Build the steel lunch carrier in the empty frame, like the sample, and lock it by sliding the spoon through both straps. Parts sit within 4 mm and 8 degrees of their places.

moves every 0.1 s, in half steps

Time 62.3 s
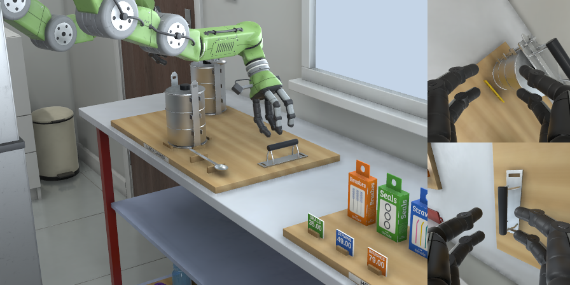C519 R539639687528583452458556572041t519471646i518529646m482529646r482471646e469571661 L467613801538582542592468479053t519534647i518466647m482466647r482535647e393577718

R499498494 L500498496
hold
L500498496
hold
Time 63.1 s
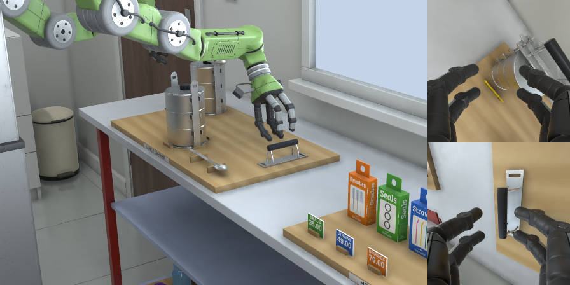C519 R539642685528583451458556572041t519471646i518529646m482529646r482471646e470570662 L467613801538582542592468479053t519534647i518466647m482466647r482535647e393576717

R508538484
R506530487
R504520490
R501508494
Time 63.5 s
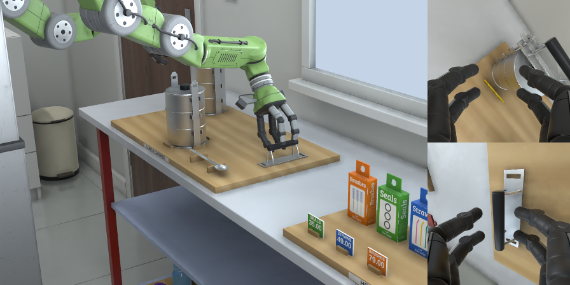C519 R541648683528583451458556572041t519471646i518529646m482529646r482471646e472571661 L467613801538582542592468479053t519534647i518466647m482466647r482535647e393576717

hold
R498498499
hold
Rt500502500i500498500m500498500r500502500
Rt500504500i500496500m500496500r500505500
Rt500504500
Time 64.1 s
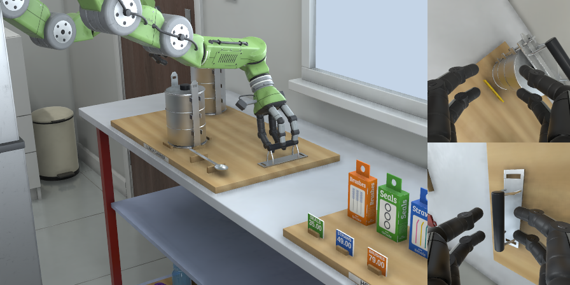C519 R541648683528583452458556572038t519473646i518527646m482528646r482473646e472572661 L467613801538582542592468479053t519534647i518466647m482466647r482535647e393576717

Rt500504500i500496500m500496500r500504500
Rt500504500i500496500m500496500r500504500
Rt500504500i500496500m500496500r500504500
Rt500504500i500496500m500496500r500504500
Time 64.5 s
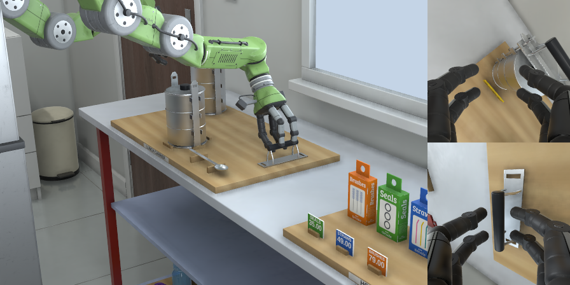C519 R541648683528583452458556572030t519478646i518523646m482524646r482477646e472572661 L467613801538582542592468479053t519534647i518466647m482466647r482535647e393576717

Rt500504500i500496500m500496500r500504500
Rt500504500i500496500m500496500r500504500
Rt500504500i500496500m500496500r500504500
Rt500504500i500496500m500496500r500504500
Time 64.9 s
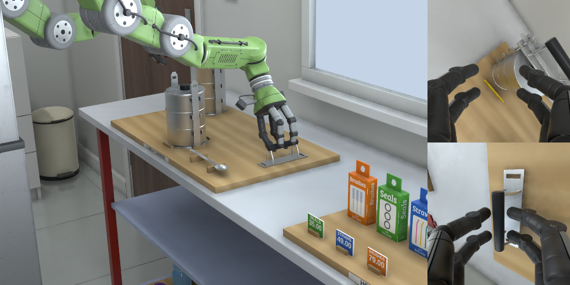C519 R541648683528583452458556572020t519482646i518519646m482519646r482482646e472572661 L467613801538582542592468479053t519534647i518466647m482466647r482535647e393576717

Rt500504500i500496500m500496500r500504500
Rt500504500i500496500m500496500r500504500
Rt500499500i500496500m500496500r500504500
Rt500501500i500499500m500499500r500501500
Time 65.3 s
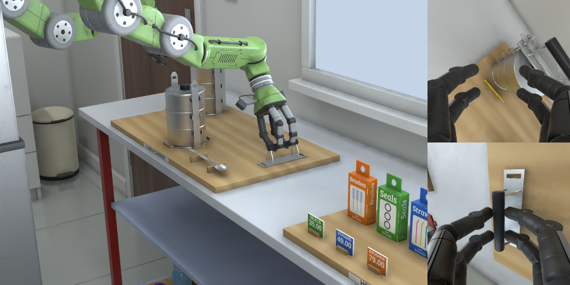C519 R541648683528583452458556572014t519486647i518515647m482515647r482485647e472572661 L467613801538582542592468479053t519534647i518466647m482466647r482535647e393576717

Rt500509496i500488495m500488495r500512495
Rt500518492i500477489m500477489r500524488
Rt500523488i500470483m500470483r500531482
R497494498t500521489r500530483
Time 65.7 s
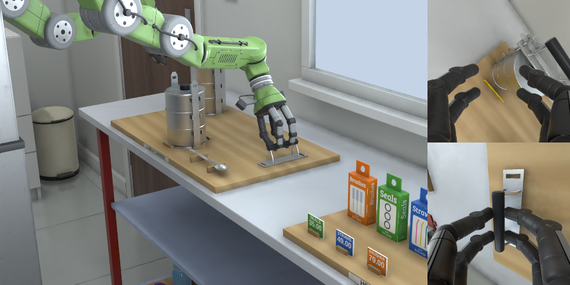C519 R541648683528583452458556572010t519488646i518514646m482514646r482488646e472572661 L467613801538582542592468479053t519534647i518466647m482466647r482535647e393576717

R489470503500494500500r500529484
R478446510500486500500
R461434521501474498500t500520490
R448436527500466500500
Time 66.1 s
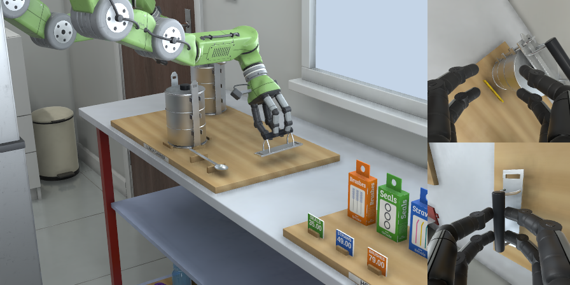C519 R537640686533583455452556568010t519488645i518514646m482513645r482488645e465573657 L467613801538582542592468479053t519534647i518466647m482466647r482535647e393576717

R443436531500462500500
R445438532498460499500
R444440534498460499500
R445440532497462501500
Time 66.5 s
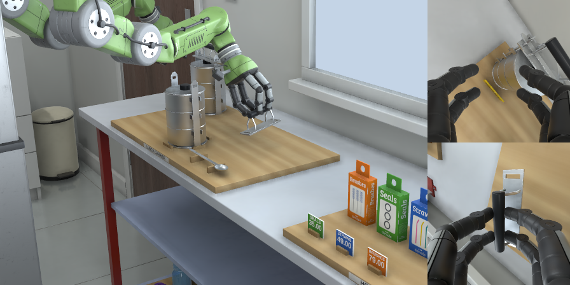C519 R526627693545583466435556551010t519488645i518514646m482513645r482488645e453574651 L467613801538582542592468479053t519534647i518466647m482466647r482535647e393576717

R445440532499462502500
R445440532500460500500
R445440532500460500500
R445438532500462500500
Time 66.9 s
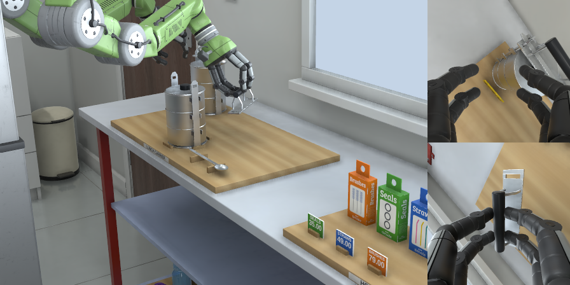C519 R515614701553583480423556530010t519488645i518514646m482513645r482488645e445572645 L467613801538582542592468479053t519534647i518466647m482466647r482535647e393576717

R446438530500462500500
R446440530500462500500
R446442530500462500500
R445442532500462500500
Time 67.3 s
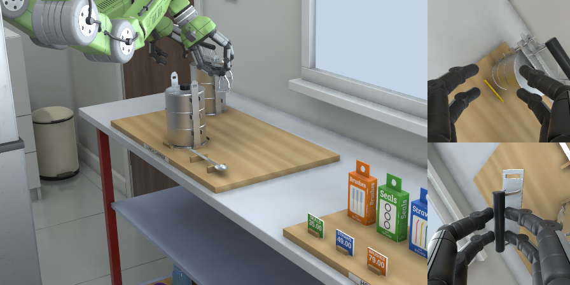C519 R503602708556583496418556508010t519488645i518514646m482513645r482488645e441570642 L467613801538582542592468479053t519534647i518466647m482466647r482535647e393576717

R445446532500460500500
R445456532500460500500
R444474534500460500500
R440494536499462502500
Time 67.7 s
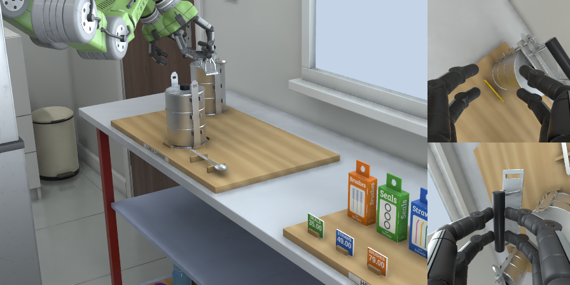C519 R492593716555582512419557484010t519488645i518514646m482513645r482488645e438568639 L467613801538582542592468479053t519534647i518466647m482466647r482535647e393576718

R438512539500462500500
R439524538500464500500
R448526531500468500500
R460520522500476500500
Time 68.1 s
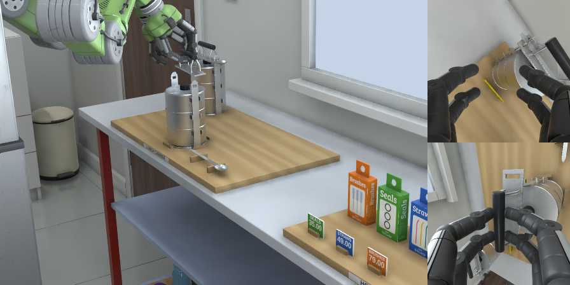C519 R480597725551583525426556463010t519488645i518514646m482513645r482488645e435570637 L467613801538582542592468479053t519534647i518466647m482466647r482535647e393576718

R478512510502486501500
R492502502
hold
hold
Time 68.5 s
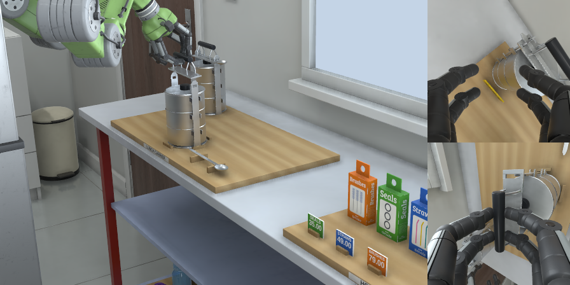C519 R477598726549583528428556459010t519488645i518514646m482513645r482488645e435571637 L467613801538582542592468479053t519534647i518466647m482466647r482535647e393576718

R499502497497500505500
R499504497496500510500
R501504498
R502506497
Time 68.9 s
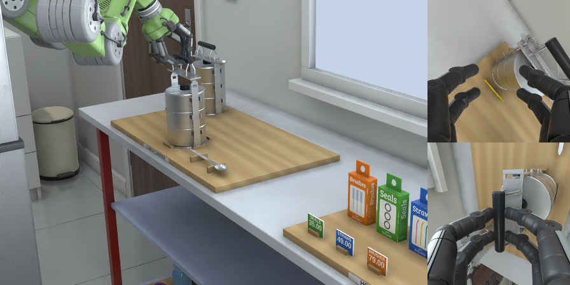C519 R477599726545585527426552458010t519488645i518514646m482513645r482488645e436571638 L467613801538582542592468479053t519534647i518466647m482466647r482535647e393576718

R499510497
R498512496
R498508496
hold
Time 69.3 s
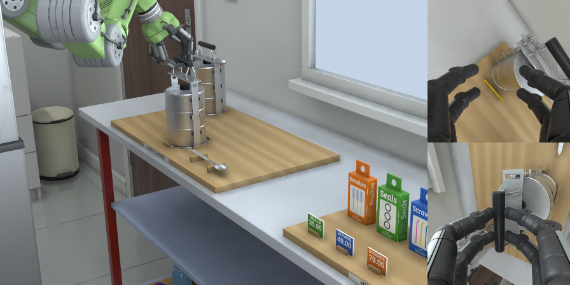C519 R477602726545585527426552458010t519488645i518514646m482513645r482488645e436572637 L467613801538582542592468479053t519534647i518466647m482466647r482535647e393576717

hold
R499506497
R499514497
R499518497
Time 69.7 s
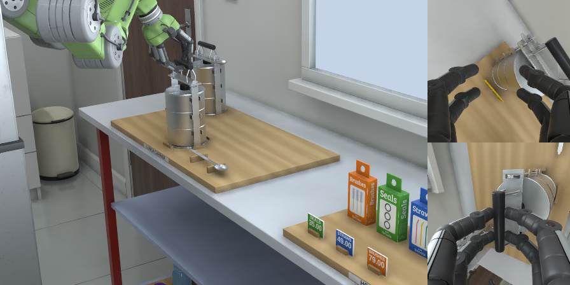C519 R477604726545585527426552458010t519488645i518514646m482513645r482488645e435572637 L467613801538582542592468479053t519534647i518466647m482466647r482535647e393576718

R499518497
R498514499
R498508499i500470483r500528485
hold
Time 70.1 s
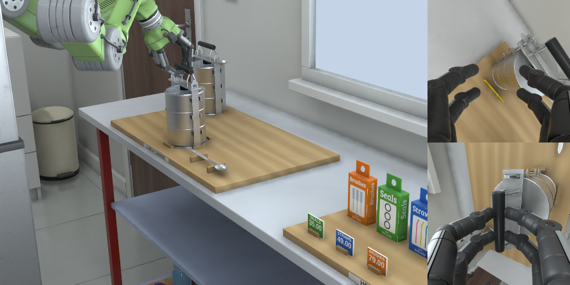C519 R477607726545585527426552458010t519488645i518513646m482513645r482488645e435574637 L467613801538582542592468479053t519534647i518466647m482466647r482535647e393576718

hold
Rt500515493i500477488m500477489r500522490
R499500497t500505498i500492497m500492497r500508497
Rt500499500i500501500m500501500r500499500
Rt500499500i500501500m500501500r500499500
Rt500499500i500502500m500502500r500499500
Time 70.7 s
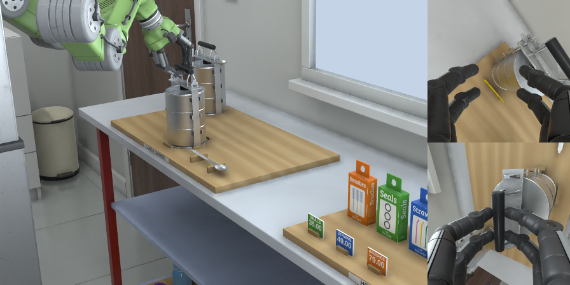C519 R477606726545585527426553458013t519486646i518515646m482515646r482486646e435574637 L467613801538582542592468479053t519534647i518466647m482466647r482535647e393576718

Rt500498500i500502500m500502500r500498500
Rt500494500i500506500m500506500r500494500
Rt500487500i500511500m500511500r500487500
Rt500483500i500516500m500516500r500483500
Rt500486500i500514500m500514500r500485500
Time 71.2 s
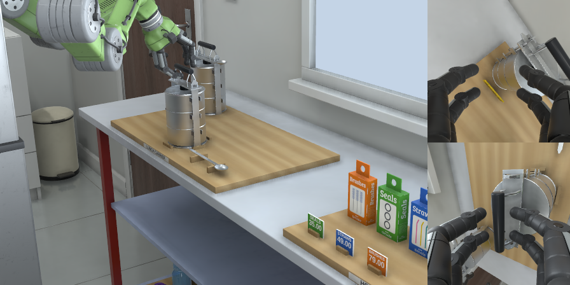C519 R477607726545585527426552458036t519474646i518525646m482525646r482475646e435574636 L467613801538582542592468479053t519534647i518466647m482466647r482535647e393576718

hold
hold
hold
Ri500501501
R498496496
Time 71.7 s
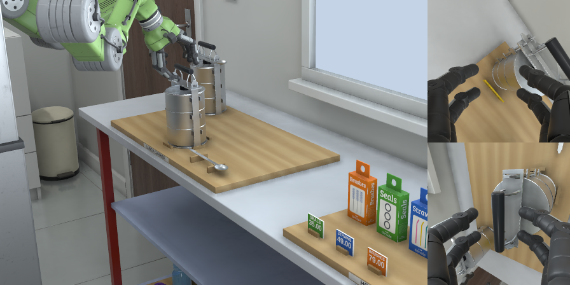C519 R477607726545585527426552458053t519466646i518535646m482534646r482466646e435574636 L467613801538582542592468479053t519534647i518466647m482466647r482535647e393576718

R493480493
R487464490m500501501
R484460488
R487466490
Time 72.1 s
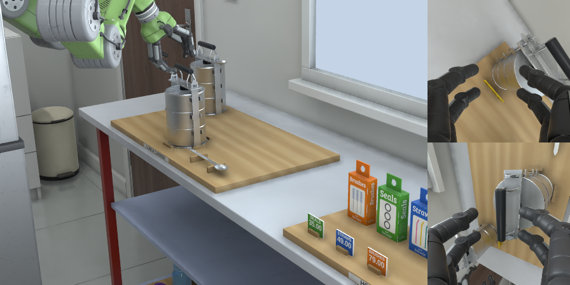C519 R475600725545585527426553458053t519466646i518535647m482535647r482466646e435572636 L467613801538582542592468479053t519534647i518466647m482466647r482535647e393576718

R491480495
hold
R499498497
R499498497
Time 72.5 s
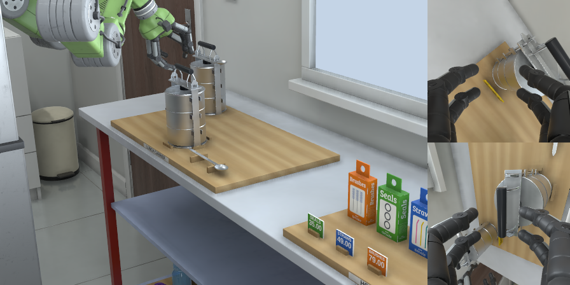C519 R474599725545585527426552458053t519466646i518535647m482535647r482466646e435571636 L467613801538582542592468479053t519534647i518466647m482466647r482535647e393576718

Rt500499501r500499501
Rt500494502i500506501m500505501r500494502
Rt500481504i500518503m500518503r500482504
Rt500469501i500531501m500531501r500470501
Rt500470499i500533498m500533498r500467498
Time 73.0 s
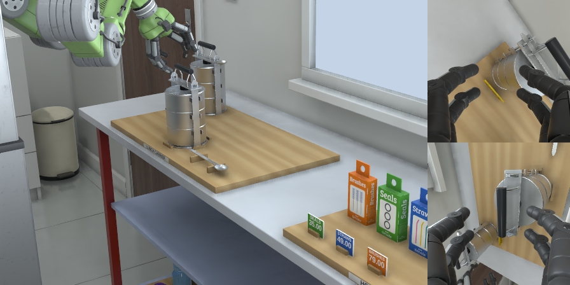C519 R474598725545585527426552458087t519448650i518551650m482551650r482449650e435571636 L467613801538582542592468479053t519534647i518466647m482466647r482535647e393576718

hold
Rt500488497
hold
hold
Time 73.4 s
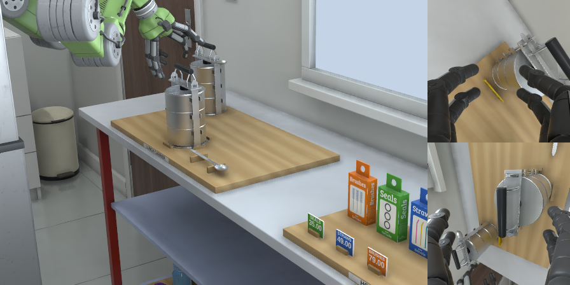C519 R474599725545585527426552458126t519427647i518573647m482573647r482427647e435571636 L467613801538582542592468479053t519534647i518466647m482466647r482535647e393576718

Rt499500500
R501498491499500502500t500507500i500497500m500497500r500503500
R514498466497500505500t500513501i500491500m500491500r500508500
R527502437494500510500t500512500i500488500m500488500r500512500
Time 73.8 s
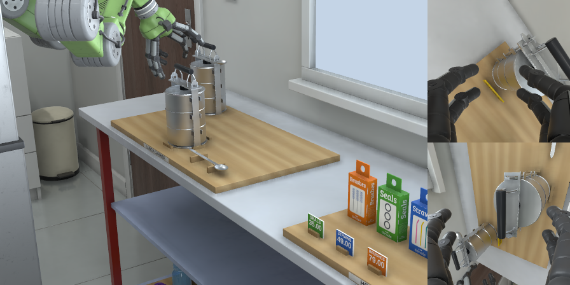C519 R475598722544586526425551458122t518432647i518570647m482570647r482430647e435571634 L467613801538582542592468479053t519534647i518466647m482466647r482535647e393576718

R539512414491500515500t500510500i500489500m500489500r500511500
R543526404489500517500t500506500i500489500m500489500r500511500e493492446
R541550408488500519500t500505500i500489500m500489500r500511500
R537566417489500517500t500504500i500489500m500489500r500511500
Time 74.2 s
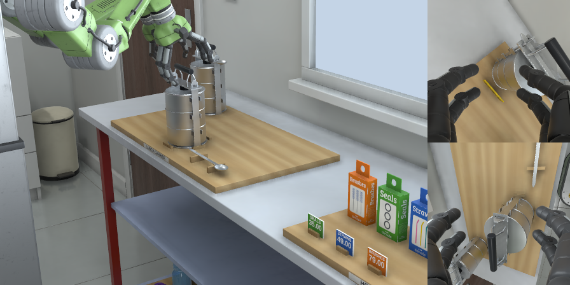C519 R483604704533592520420538454097t518442647i518555647m482555647r482444647e434570624 L467612801538582542592468479053t519534647i518466647m482466647r482535647e393575717

R534578422488500516500t500506500i500489500m500489500r500511500
R533578424488500516500t500507500i500489495m500489495r500511496
R533578424489500517500t500508500i500488491m500488491r500511492
R533578424489502517500t500508500i500488486m500488486r500512487
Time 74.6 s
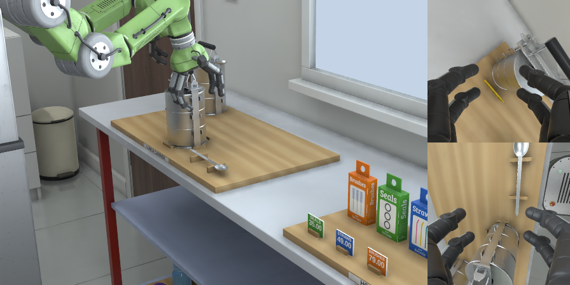C519 R490621688520597513416524452075t518450647i518541643m482541643r482459644e431573620 L467613801538582542592468479053t519534647i518466647m482466647r482535647e393575717

R535578425488502516500t500509496i500488488m500488488r500512487
R535578425488500516500t500509492i500489492m500489492r500511491
R533576424489500517500t500509490i500497497m500497497r500509496
R533572428491500515500t500511487i500498499m500498499r500502499
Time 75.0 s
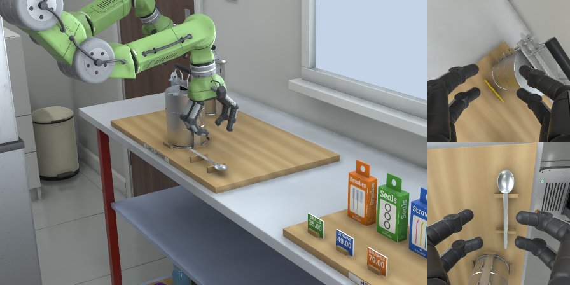C519 R497638672507600505414509451050t518462640i518528631m482528631r482472631e432576621 L467613801538582542592468479053t519534647i518466647m482466647r482535647e393575717

R527560441490500513500t500511491i500497500m500497500r500503500
R517544457492500509500t500509495
R509522475t500503501i500498499m500498499r500503499
Rt500500502i500491496m500491496r500510496
